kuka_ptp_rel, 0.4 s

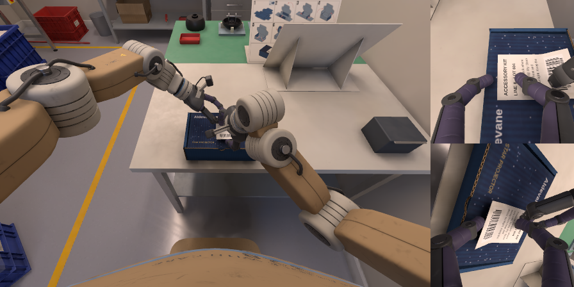R joints 30 -5 -43 107 22 -102 2, 448 -29 908, 48 22 -85, 78 34 53, 44, tips 0 -33 146, 0 27 146. L joints 83 -2 -98 29 -47 40 136, 533 -24 892, 2 -74 -67, -100 -3 1, 30, tips 0 26 147, 0 -21 147. Torso joints 481. Base. Head 0 54. Camera 94 0 1340, 58 0 -81, 0 -100 0

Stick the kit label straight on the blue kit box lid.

R: PTP_REL {A1 -0.01, A2 0.14, A3 -0.20, A4 0.24, A5 0.03, A6 -0.10, A7 0.18}
R: GRIP(38.6)
R: SET_thumb({thumb_x 0.0, thumb_y 1.0, thumb_z 0.0})
L: PTP_REL {A1 0.56, A2 -0.19, A3 -0.23, A4 -0.58, A5 -0.28, A6 1.55, A7 0.40}
L: GRIP(23.7)
L: SET_thumb({thumb_x 0.0, thumb_y -3.1, thumb_z -0.6})
